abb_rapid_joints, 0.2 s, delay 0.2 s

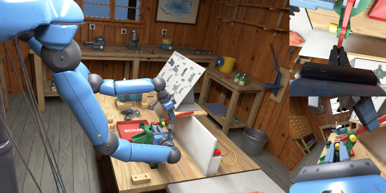R joints 18 18 60 90 -89 77, 579 -145 999, 34 94 0, 94 -34 0, 16. L joints -32 45 55 -6 -71 12, 692 -149 1039, 46 -18 -87, 36 93 -1, 10. Torso joints 777. Base. Camera -136 -884 1623, 59 70 -40, 79 -60 11
T_ROB_R: MoveAbsJ [18.2,17.5,59.8,90.1,-88.5,77.1], vmax, fine, tool0;
T_ROB_R: g_MoveTo 16.1;
T_ROB_L: MoveAbsJ [-32.5,45.2,55.3,-5.8,-71.3,12.1], vmax, fine, tool0;
T_ROB_L: g_MoveTo 9.6;
Set_torso [777.2];
Set_base [0.0,0.0,0.0];

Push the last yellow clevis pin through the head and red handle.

T_ROB_R: MoveAbsJ [16.4,17.4,60.0,90.5,-86.7,77.2], vmax, fine, tool0;
T_ROB_R: g_MoveTo 0.0;
T_ROB_L: MoveAbsJ [-32.5,45.1,55.7,-5.7,-71.5,12.2], vmax, fine, tool0;
T_ROB_L: g_MoveTo 0.0;
